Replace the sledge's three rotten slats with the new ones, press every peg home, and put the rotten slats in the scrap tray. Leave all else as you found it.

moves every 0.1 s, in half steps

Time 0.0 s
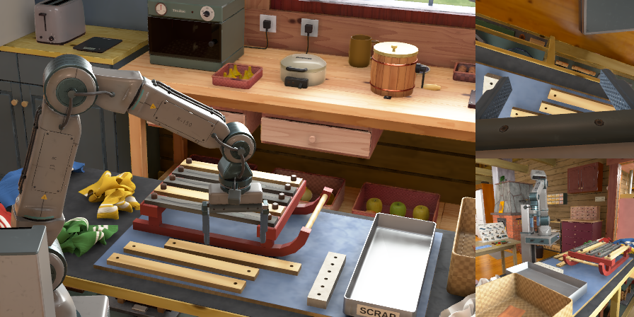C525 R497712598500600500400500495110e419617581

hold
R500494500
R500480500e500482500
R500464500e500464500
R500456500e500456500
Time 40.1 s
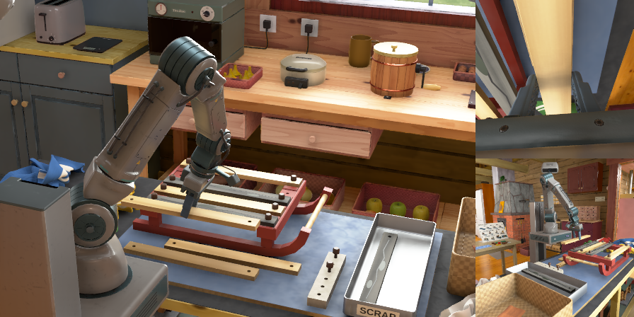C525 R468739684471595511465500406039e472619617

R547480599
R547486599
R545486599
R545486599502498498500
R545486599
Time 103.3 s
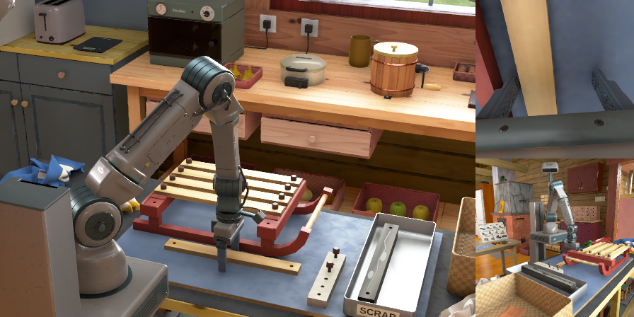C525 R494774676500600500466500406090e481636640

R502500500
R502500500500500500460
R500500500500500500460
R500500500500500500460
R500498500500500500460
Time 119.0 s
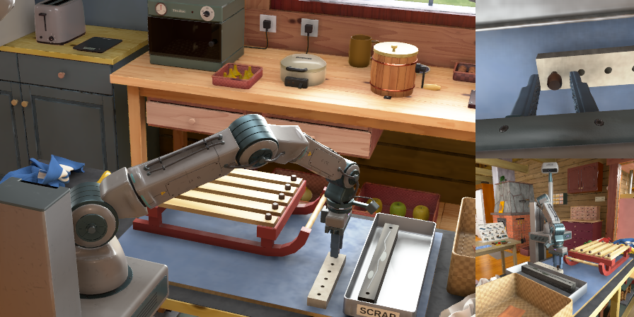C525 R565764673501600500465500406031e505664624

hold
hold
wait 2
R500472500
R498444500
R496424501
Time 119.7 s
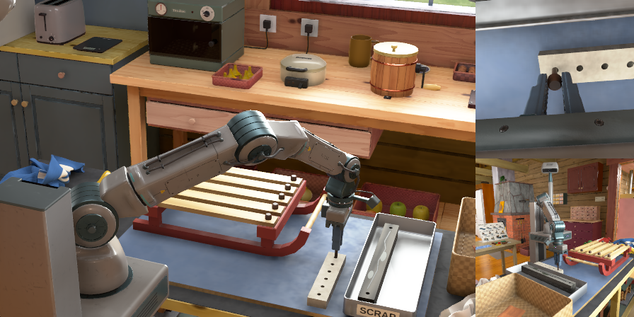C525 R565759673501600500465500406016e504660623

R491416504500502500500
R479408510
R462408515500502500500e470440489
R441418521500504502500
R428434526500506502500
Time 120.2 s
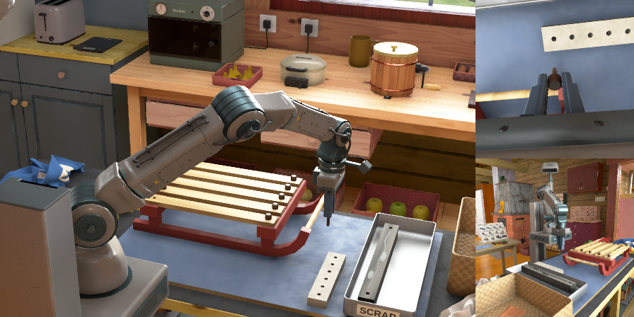C525 R557735676501600500463501407016e496645621

R414456530500508500500
R405474534500508500500
R401486535498508502500
R403494534498508502500
R403498534500508500500
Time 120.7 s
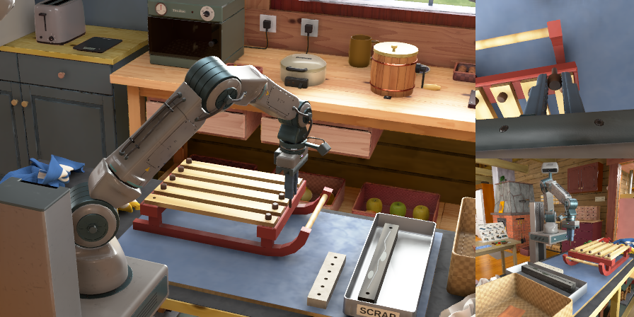C525 R532728685501600500456500410016e483630623

R401498535500508500500
R401498535500508500500
R401498535500508502500
R401498535500508502500
R401498535500508500500
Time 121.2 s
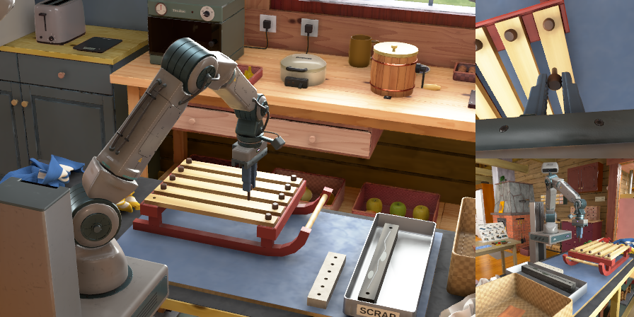C525 R505728694501600500449500414016e471622628

R401498535500508500500
R401498535500508500500
R403498534500508502500e469488520
R401498535500508502500e470492522
R401500535500508500500e466492525
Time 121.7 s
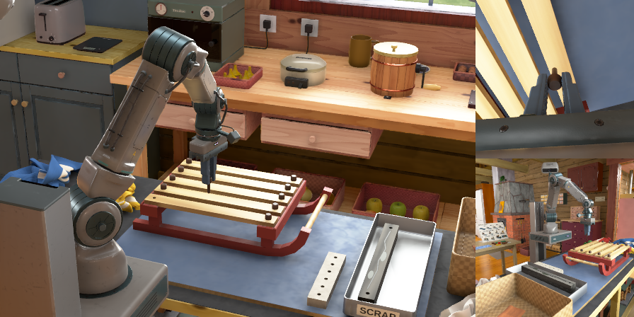C525 R477728703500600500443500418016e460617634

R401498537500508500500
R401498535500506500500
R403500534500506502500
R403502534500508502500
R411508533500508500500
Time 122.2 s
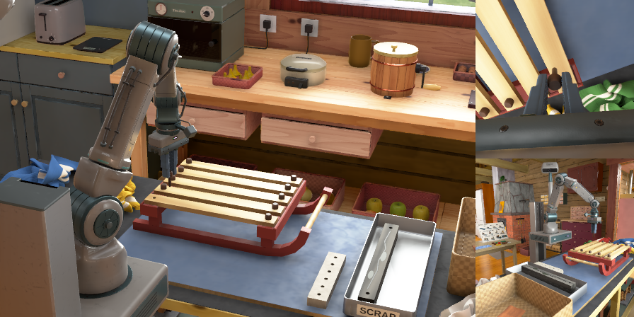C525 R450728713500600500437500422016e450617642

R439524522
R469534510500502500500
R492524501
R500508500
R500500500
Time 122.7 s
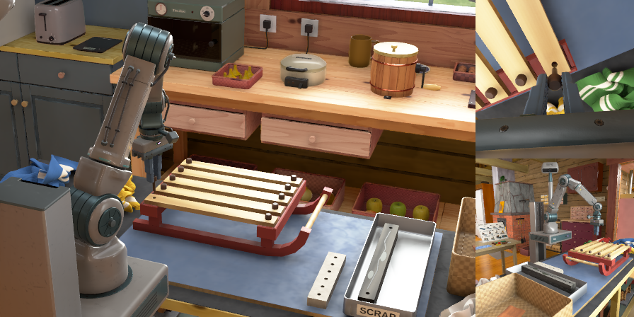C525 R442733716501600500435500424016e448619648

hold
R500502500
R500516500
R500532500
R500540502
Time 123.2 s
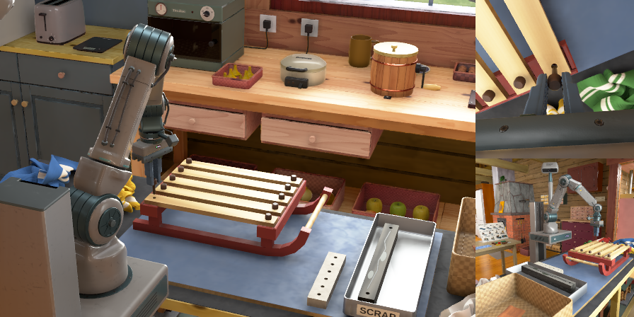C525 R442737716501600500435500424016e449621650

R500540500
R500536498
R500530500502492500500
R500518500500456500500
R500510500500420500500
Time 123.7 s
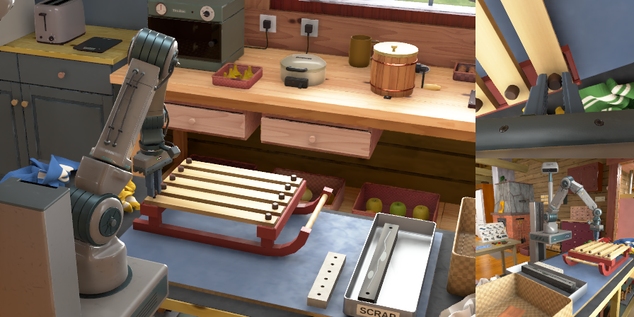C525 R442744716501600500446501416016e451624654

R500512500500424502500
R500516500500446502500
R500520500500460500500
R500520500500464500500
R500514500500478500500
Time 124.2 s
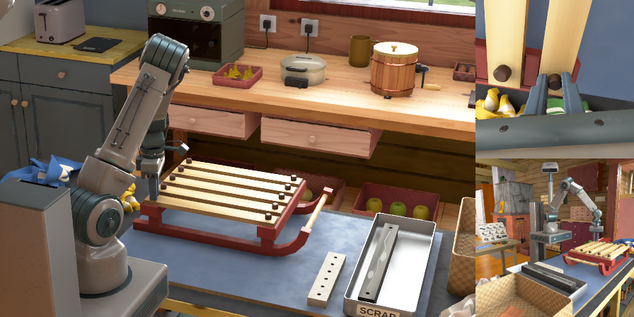C525 R442747716501600501495501400016e457627655

hold
hold
R500504500
R500500500
R500498500
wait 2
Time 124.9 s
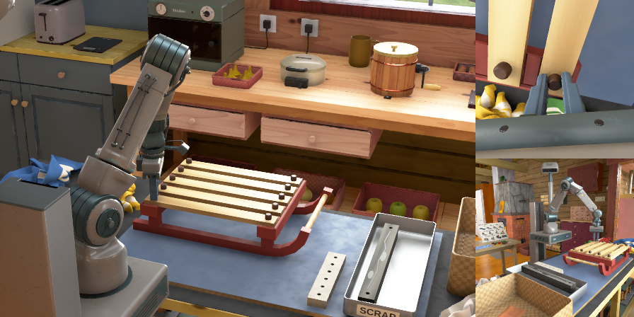C525 R442747716501600501498501400016e457628654

R500498500500500500520
hold
hold
hold
R499486496
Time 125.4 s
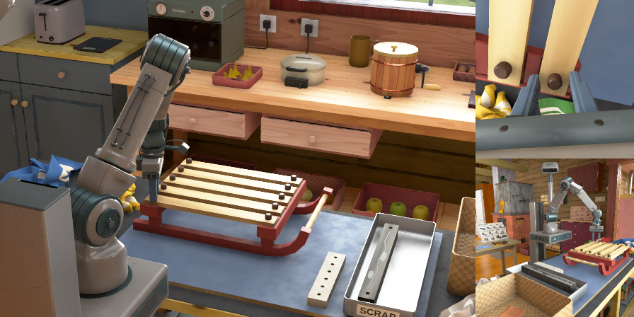C525 R442747716501600501498501400036e457627654

R499464492
R497440482
R496422470
R493412461
R492410459e474452426
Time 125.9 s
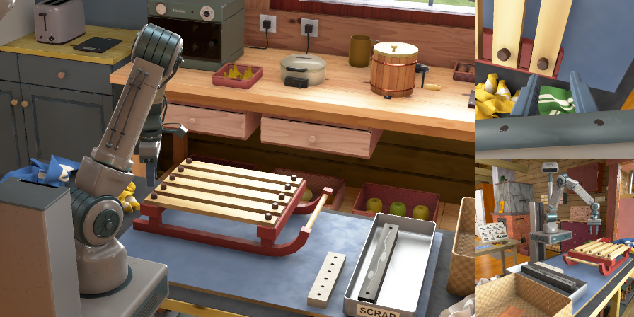C525 R441730710501600501498501400036e453617641

R492430467498500500540
R496462476498500500540
R497486486498500500538
R499496494
hold
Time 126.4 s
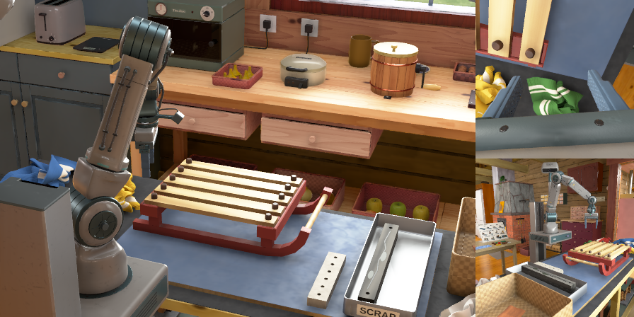C525 R439720704501600500498500400080e449612632

hold
hold
hold
hold
hold
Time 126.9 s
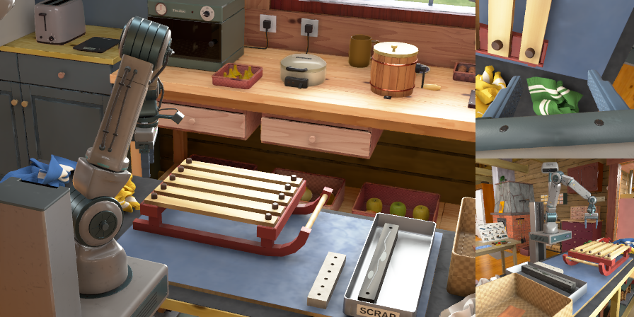C525 R439720704501600500498500400080e449612632

hold
hold
hold
hold
hold
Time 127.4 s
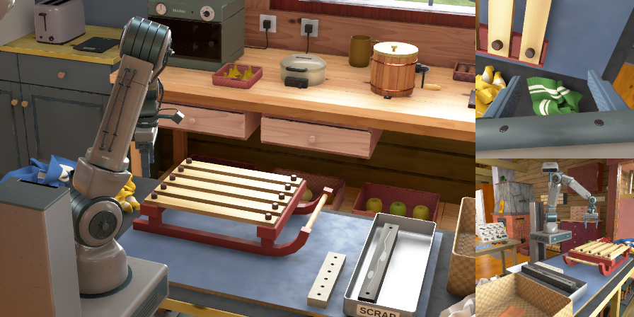C525 R439720704501600500498500400080e449612632

done
